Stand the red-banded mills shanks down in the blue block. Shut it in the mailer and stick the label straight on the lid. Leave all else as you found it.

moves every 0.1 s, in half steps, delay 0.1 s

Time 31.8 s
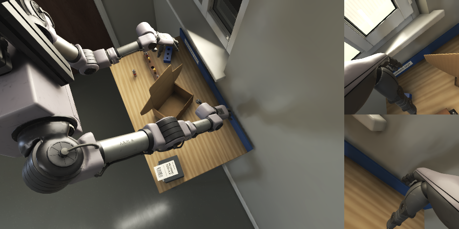C569 R550771350500600500591500541096t515488623i526605624m505606625r484606622l460602603e488666296 L482749442500600500409500459096t515512623i526395624m505394625r484394622l460398603e394693387

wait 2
Lr501511501l500502501
Lr504542494l505524507
Lr505562467l511553495
Lr503548448l512559467
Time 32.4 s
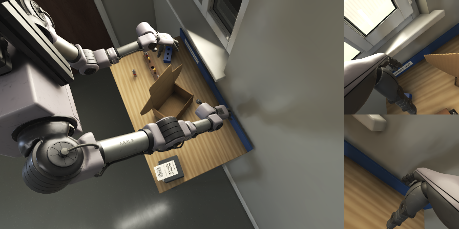C569 R550770350500600500591500541096t515488623i526605624m505606625r484606622l460602603e488666296 L482749442500600500409500459096t515512623i526395624m505394625r488440612l467428609e394693387

Lr501520459l507536454
Lr500503478l501509467
Lr500500492l499498486
Ll500499494
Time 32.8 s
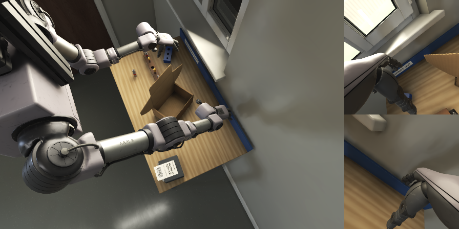C569 R550770350500600500591500541096t515488623i526605624m505606625r484606622l460602603e488666296 L482749442500600500409500459096t515512623i526395624m505394625r489460568l473463563e394693387

R502504496502502498500 L498500500t500496501i500503501m500504500
R502512492506506494500 L496498498t500493501i499507501m500507500
R501520484511508487500e460550474 L492496496500502500500t500491501i499510501m500510500
R503522476517512483500 L490494495t500490500i499510500m500510500
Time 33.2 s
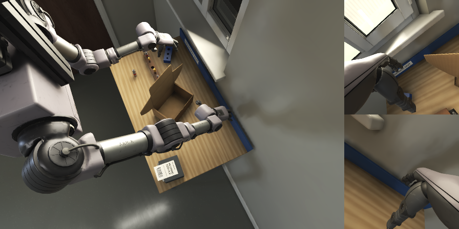C569 R551773349505600504593494537096t515488623i526605624m505606625r484606622l460602603e484671293 L482749442500600500408500460088t515505624i525403626m505401625r489460567l473463560e393693387

R502522470523514479500 L488492495500504500500t500490500i499509500m500511500
R502512470527512476500 L490488493500504500500t500490500i499509500m500511500
R496504472531508476500 L486486493500504500500t500490500i499510500m500511500
R490494472533504478500 L483488491500506500500t500489500i499510500m500510500
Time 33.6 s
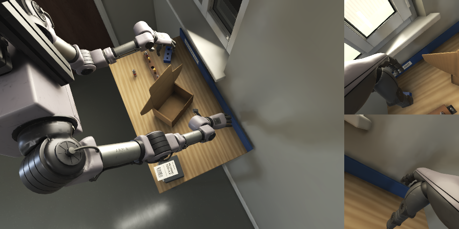C569 R552775343522595522593472526096t515488623i526605624m505606625r484606622l460602603e474681285 L479747440500600500407500462062t515492624i524415626m505415625r489460567l473463560e389693386

R489484479533500480500 L488488493500506500500t500489500i499510500m500510500
R489480483527498482500e448532467 L490490493500504500500t500490500i499510500m500511500
R489478489523496489500e445528481 L492492492t500491500i499506500m500505500
R490476493522496491500e459520480 L492492494500504500500t500498500i500505500m500504500
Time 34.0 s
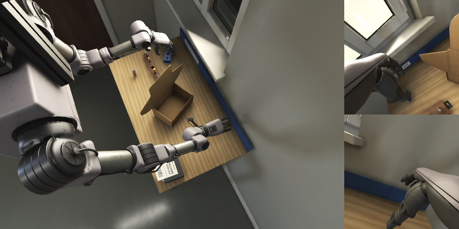C569 R550771340533585541588456520096t515488623i526605624m505606625r484606622l460602603e463688278 L476744439500600500406500465037t515480624i523427626m505428625r489460567l473463560e386693386

R489466491524492491500e464518472 L490490493t500497500
R483458487528488490500e462518464 L487488489500506500500t500496499i500505499m500504499r500500499
R475450491530482494500 L487486489500506500500t500501500i500500499m500501500
R472448494528478496500 L487488489500506500500t499500500i500499500
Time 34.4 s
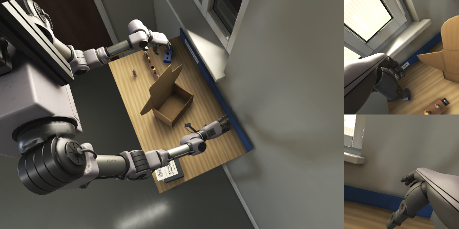C569 R546762339533573560583448518096t515488623i526605624m505606625r484606622l460602603e455692272 L474742437500600500405500469030t515476624i522431625m505431625r489460566l473463560e382693386

R474444497528476498500 L487486489500506500500
R472444498524476503500 L485486487498506500500t500499500
R474442497520474505500 L487484487498506500500
R474444497516472507500 L485486487500506500500
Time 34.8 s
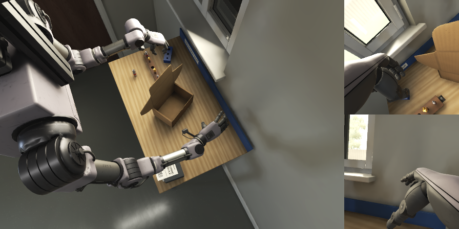C569 R539750339520561577580445524096t515488623i526605624m505606625r484606622l460602603e449694265 L471739434500600500404500473032t515477624i523429626m505430625r489460566l473463560e378693387

R478446497513472511500 L487486487500508500500
R480446495509472514500 L487486485500508500500
R488448495503474514500 L487486485500506500500
R491448490499476516500 L487486485500506500500
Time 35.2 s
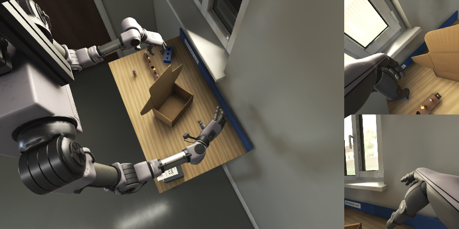C569 R534738339498557582578450537096t515488623i526605624m505606625r484606622l460602603e448694261 L468736431500600500402500478032t515477624i523429626m505430625r489460566l473463560e374692387

R497450490495480518500 L487486485500508500500
R503452488493484518500 L487486485500508500500
R507460490493490514500 L489490489
R508472492495494510500 L494494492498502502500
